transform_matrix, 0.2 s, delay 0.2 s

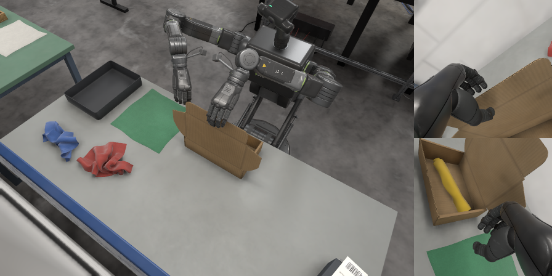R 494 -222 1004, 0 0 -100, 71 70 0, 25, tips 15 27 124, 21 67 125, 4 67 125, -13 67 121, -28 69 109. L 618 8 1140, 21 0 -98, -98 -1 -21, 40, tips 15 -19 125, 21 -74 125, 4 -74 126, -12 -75 122, -27 -77 109. Base. Camera 1175 321 1883, -50 -31 -80, -56 83 3
right matrix: -0.704 0.710 0.002 0.494 0.710 0.704 0.000 -0.222 -0.001 0.001 -1.000 1.004; gripper: 0.025; thumb: 0.015 0.027 0.124; index: 0.021 0.067 0.125; middle: 0.004 0.067 0.125; ring: -0.013 0.067 0.121; little: -0.028 0.069 0.109
left matrix: 0.006 -0.977 0.214 0.618 -1.000 -0.007 -0.002 0.008 0.004 -0.214 -0.977 1.140; gripper: 0.040; thumb: 0.015 -0.019 0.125; index: 0.021 -0.074 0.125; middle: 0.004 -0.074 0.126; ring: -0.012 -0.075 0.122; little: -0.027 -0.077 0.109
base: 0.000 0.000 0.000

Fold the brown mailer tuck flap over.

right matrix: -0.704 0.710 0.002 0.494 0.710 0.704 0.000 -0.222 -0.001 0.002 -1.000 1.004; gripper: 0.026; thumb: 0.015 0.026 0.124; index: 0.021 0.067 0.126; middle: 0.004 0.068 0.126; little: -0.028 0.070 0.109
left matrix: 0.007 -0.977 0.213 0.618 -1.000 -0.007 -0.002 0.008 0.003 -0.213 -0.977 1.138; gripper: 0.034; thumb: 0.015 -0.025 0.125; index: 0.021 -0.069 0.125; middle: 0.004 -0.069 0.126; ring: -0.012 -0.070 0.122; little: -0.027 -0.071 0.109
